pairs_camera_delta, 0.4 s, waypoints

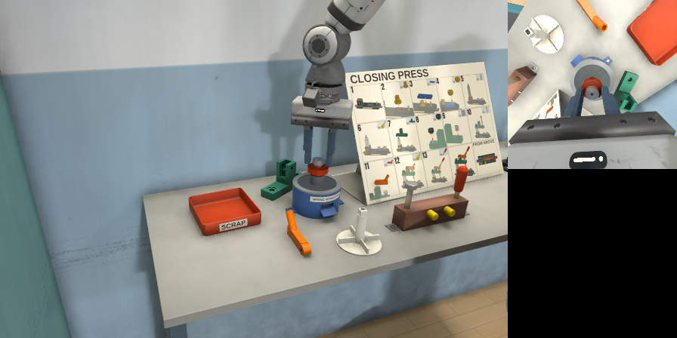R 132 -22 775, 0 91 41, -95 -13 29, 32. Camera 408, 0 -91 -40

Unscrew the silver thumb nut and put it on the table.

position x=+0 y=+1 z=+0 rotation rx=-0.3 ry=+47.6 rz=+21.5
